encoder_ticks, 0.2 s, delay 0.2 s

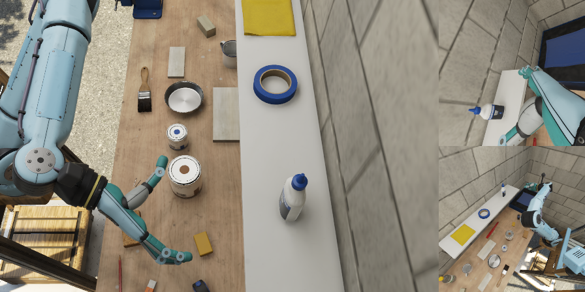R joints -46 46 -122 126 102 74 13, 653 -285 621, 90 36 -25, 24 -88 -41, 96, tips 15 -37 106, 21 130 107, 4 131 108, -13 130 104, -30 123 86. Torso joints 819. Camera 710 -530 1263, 1 49 -87, 100 -1 1
1529,2570,656,3478,3206,2894,2198,96,15,-37,106,21,130,107,4,131,108,-13,130,104,-30,123,86,819

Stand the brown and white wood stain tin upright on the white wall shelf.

1587,2551,892,3506,3118,2658,2320,96,15,-37,107,21,129,107,4,131,108,-13,130,104,-31,124,84,819
